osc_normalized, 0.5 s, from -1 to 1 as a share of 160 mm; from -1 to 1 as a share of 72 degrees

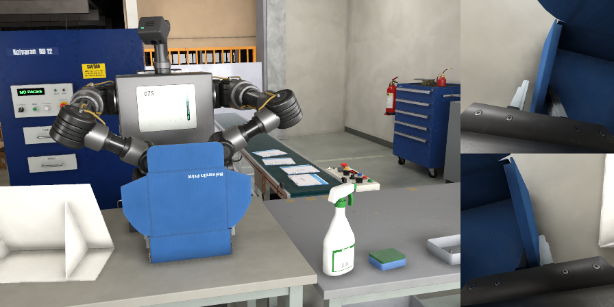R 432 -111 60, 23 -2 -97, -8 -100 0, 9. L 455 129 75, 25 -2 -97, -9 -100 0, 34. Base. Camera 1646 -157 626, -94 24 -23, 26 97 -3

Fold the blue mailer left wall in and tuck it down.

[-0.005, 0.062, 0.037, -0.001, 0.000, 0.004, 0.86, -0.124, 0.115, 0.747, 0.022, -0.029, 0.072, 0.29, 0.000, 0.000, 0.000]
